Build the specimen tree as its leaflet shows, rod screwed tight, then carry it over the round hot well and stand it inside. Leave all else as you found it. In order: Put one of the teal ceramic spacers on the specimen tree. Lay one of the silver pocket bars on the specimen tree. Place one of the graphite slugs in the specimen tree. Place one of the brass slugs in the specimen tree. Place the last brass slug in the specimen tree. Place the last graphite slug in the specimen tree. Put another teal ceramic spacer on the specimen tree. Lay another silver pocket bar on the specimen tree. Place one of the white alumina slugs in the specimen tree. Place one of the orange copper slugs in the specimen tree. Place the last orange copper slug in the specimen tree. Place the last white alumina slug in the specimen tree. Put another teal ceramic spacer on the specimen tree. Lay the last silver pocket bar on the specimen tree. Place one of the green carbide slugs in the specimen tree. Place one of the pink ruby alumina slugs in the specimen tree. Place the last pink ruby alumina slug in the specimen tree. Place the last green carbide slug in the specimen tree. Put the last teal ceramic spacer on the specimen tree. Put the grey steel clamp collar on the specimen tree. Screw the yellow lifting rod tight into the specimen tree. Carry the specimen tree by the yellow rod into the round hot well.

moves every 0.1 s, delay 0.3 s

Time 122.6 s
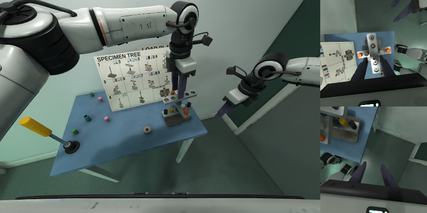C550 R578604325496600508589500545055e628518264 L521580338508600503536500407046e449515300 E500550

L442506496499503500500
L442508496500503499500
L443511496500503498500
L444512496500502498500
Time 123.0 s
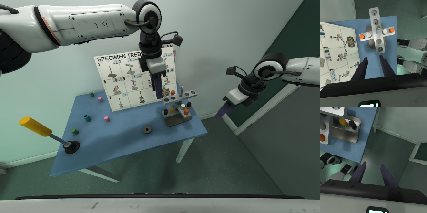C550 R578604325496600508589500545055e628518264 L497580337509600503532500405046e425514298 E500550

L444512495500502497500
L444513494500503496500
L445515494501503496500e460510466
L446515493501503496500e464510464
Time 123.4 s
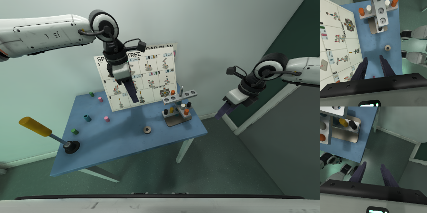C550 R578604325496600508589500545055e628518264 L471584335512599504528501404046e402518289 E500550

L446515491501503496500
L446517490500502496500
L447518488500502496500
L448518486501503495500
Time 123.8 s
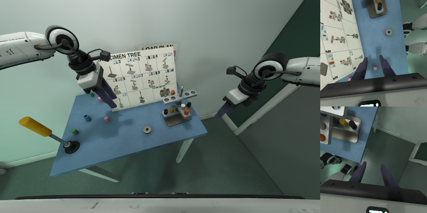C550 R578604325496600508589500545055e628518264 L447591332519598505523500403046e383524273 E500550

L449518484501504494500
L450519480501503494500
L453520476501503493500
L461518475501502493500
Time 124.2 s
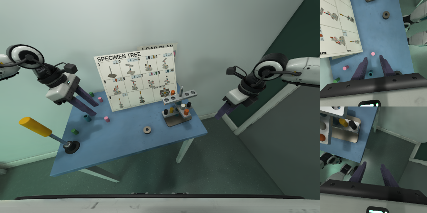C550 R578604325496600508589500545055e628518264 L423599327527596505519500402046e371530256 E500550

L470516476501501494500
L481513481501501496500
L491511489
L497508496500500499500
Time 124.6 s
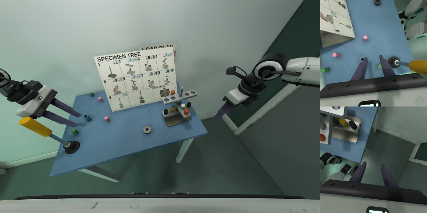C550 R578604325496600508589500545055e628518264 L402607317538592506515500401046e366533240 E500550

L500504499
hold
L500500500
L500500500
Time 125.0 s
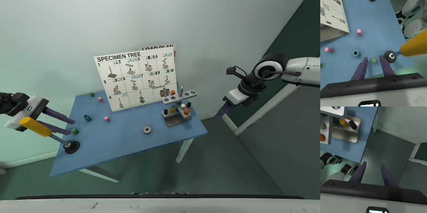C550 R578604325496600508589500545055e628518264 L397612311542591506514500401046e365534234 E500550

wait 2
L500509500
L501517500
L501517500
L500511500
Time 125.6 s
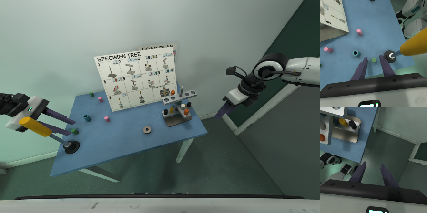C550 R578604325496600508589500545055e628518264 L397613311542591506514500401046e365534234 E500550

L500506500
L500503500
hold
hold
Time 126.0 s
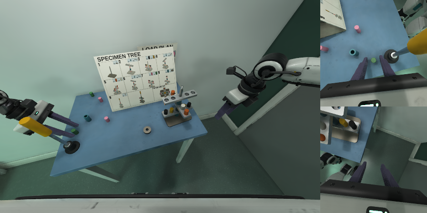C550 R578604325496600508589500545055e628518264 L397619311542591506514500401046e366535235 E500550

L500500500
hold
L500500500500500500467
hold
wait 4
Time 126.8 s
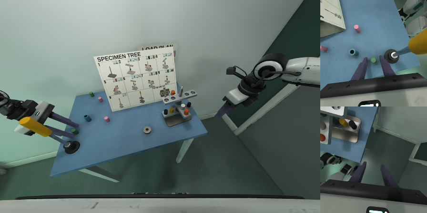C550 R578604325496600508589500545055e628518264 L397620311542591506514500401046e366535236 E500550

L500499500
L500491500500500500493
L500482502500500500504
L505479508500500498500
L513479514500500496500
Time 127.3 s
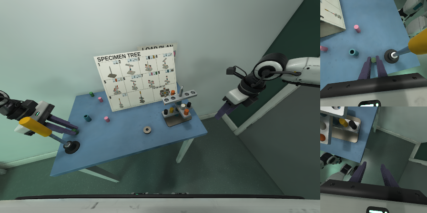C550 R578604325496600508589500545055e628518264 L397619311542591506514500401019e366535236 E500550

L528479520501499495500
Re500501500 L542479524501499496500e504496521
L550479523501498496500
L553480521501497496500
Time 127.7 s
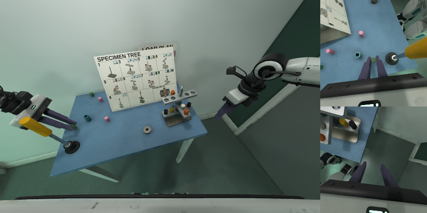C550 R578604325496600508589500545055e628518264 L400611315545589506514500401018e366534237 E500550

L555482518501497496500
L556481517501496497500
L556481516501495497500e511493525
L556481514501496497500
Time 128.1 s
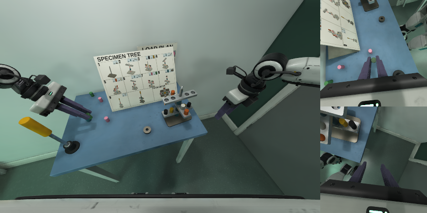C550 R578604325496600508589500545055e628518264 L421602324550586509518500402019e368533247 E500550

L556481512501496497500
L556482511501496498500
L557481509500496498500
L557481508500496499500e524485532
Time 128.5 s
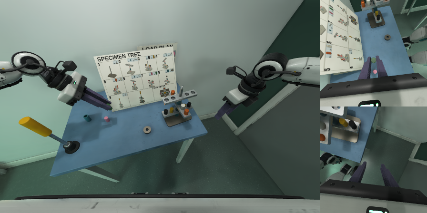C550 R578604325496600508589500545055e628518264 L446593331552584513524500403019e372530258 E500550

L557481507501496499500
L557481505501495499500
L557481503500495499500
L557482502500495500500
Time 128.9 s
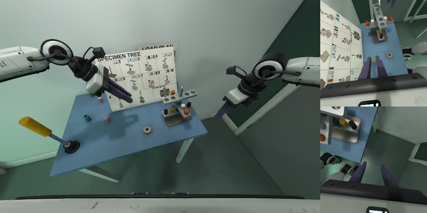C550 R578604325496600508589499545055e628518264 L472585336553583516530500404019e382526273 E500550

L556484500501495500500e541479525
L553487497501495499500e540480520
L543494495500495499500
L531501496500496499500
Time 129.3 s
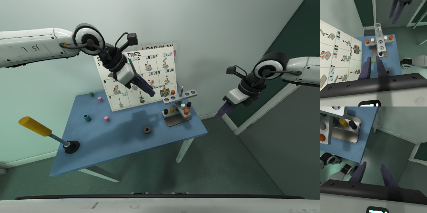C550 R578604325496600508589499545055e628518264 L497577337552583520536500407019e397518286 E500550

L517506498
L506508499
L501506499500500500500
L500503499
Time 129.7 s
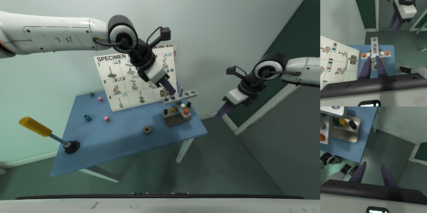C550 R578604325496600508589500545055e628518264 L517574336550583524543500410019e412512293 E500550

hold
L500501500
hold
hold
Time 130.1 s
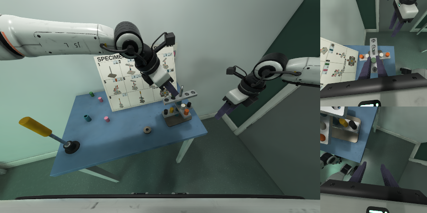C550 R578604325496600508589500545055e628518264 L519577335551583524543500410019e414513294 E500550

L500503500
L499507500499500500500
L499507500
L500505500
